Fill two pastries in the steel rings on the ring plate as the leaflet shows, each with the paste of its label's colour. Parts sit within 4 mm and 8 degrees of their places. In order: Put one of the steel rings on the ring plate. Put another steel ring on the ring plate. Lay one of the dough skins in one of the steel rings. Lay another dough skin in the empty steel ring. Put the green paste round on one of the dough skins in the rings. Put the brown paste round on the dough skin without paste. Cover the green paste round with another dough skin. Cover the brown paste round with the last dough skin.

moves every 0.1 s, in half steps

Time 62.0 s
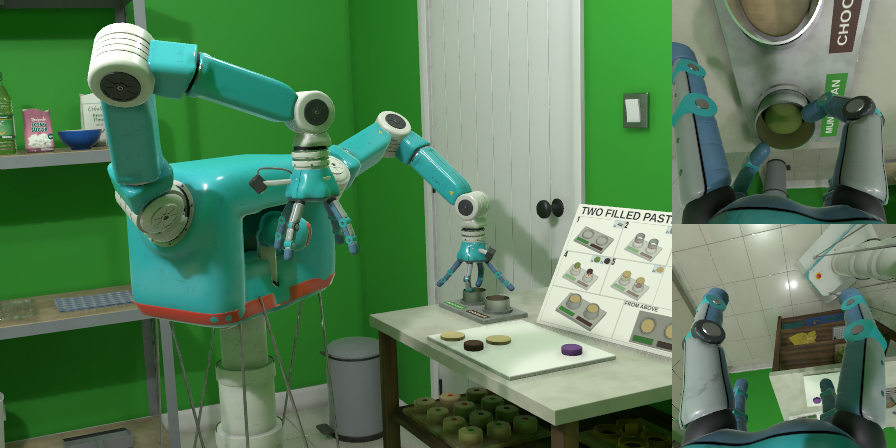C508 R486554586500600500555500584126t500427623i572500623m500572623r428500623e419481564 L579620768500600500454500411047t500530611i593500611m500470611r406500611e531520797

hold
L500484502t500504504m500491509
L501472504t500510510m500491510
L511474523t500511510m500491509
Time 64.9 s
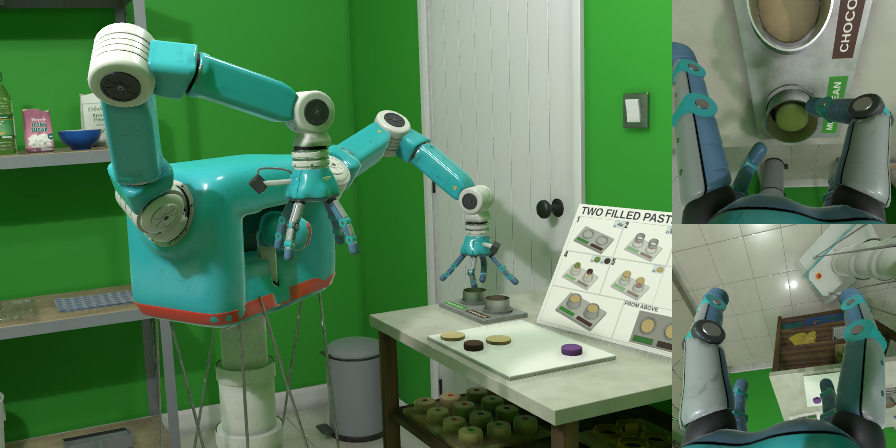C508 R486554586500600500555500584126t500427623i572500623m500572623r428500623e419481564 L581616765500600500457500410057t500535616i593500611m500464617r406500611e532520796

L480496405498494500500t500501501i503500497m500502498r497500498
L479496401500494500500t500499499m500500499
L480498399500494500500t500493498i502500499m500510496r499500499
L480496397t500501499i503500497m500499499r498500499
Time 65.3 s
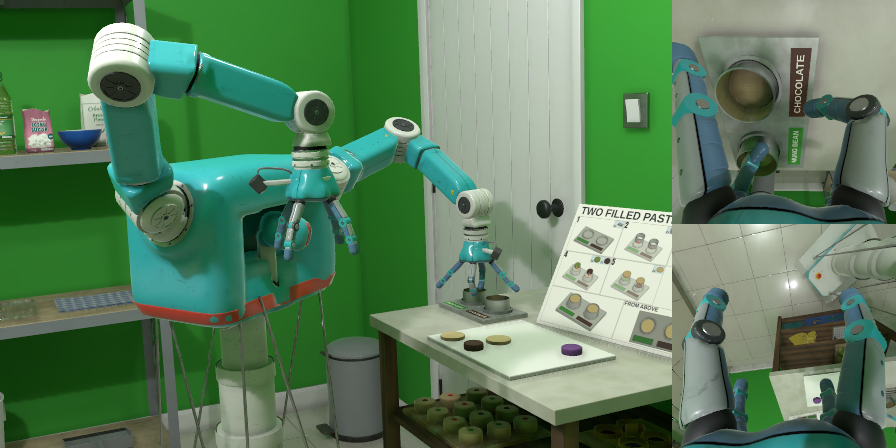C508 R486554586500600500555500584126t500427623i572500623m500572623r428500623e419481564 L577616743500600500461500408050t500532615i593500611m500469615r405500609e539525792

L478496397500496500500t500499499m500503498r500500499
L478496397500494500500t500504499m500494500r499500499
L478496399500494500500m500496500r499500499e553530446
L480496399498494500500r497500497
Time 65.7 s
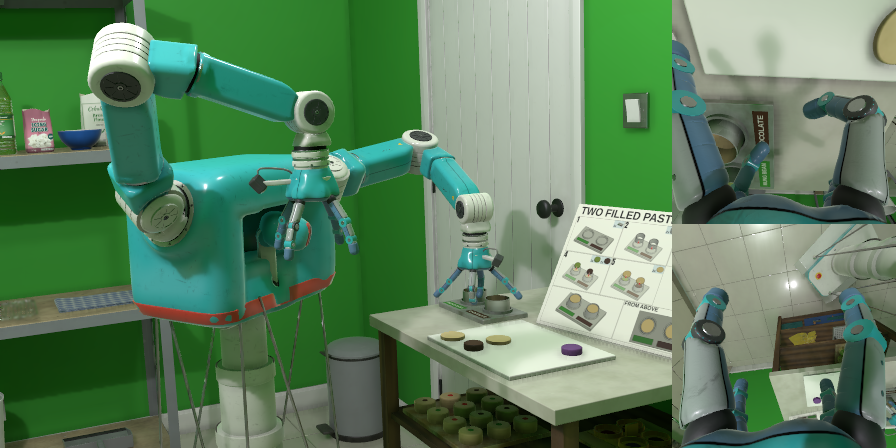C508 R486554586500600500555500584126t500427623i572500623m500572623r428500623e419481564 L572616720500600500465500406051t500533614i596500609m500468614r406500610e550532783

L478496397
L478496399500496500500
L478496399500494500500
L480498399500494500500
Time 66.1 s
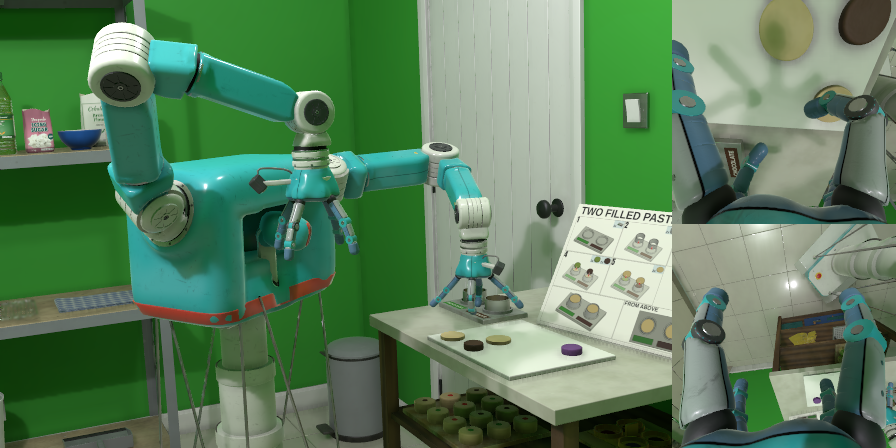C508 R486554586500600500555500584126t500427623i572500623m500572623r428500623e419480564 L568615700499600500468500405053t500534614i596500608m500467614r405500610e561540767

L479500401500496500500e533526409
L480502405498496500500e526520414
L483508420498494500500
L485514439
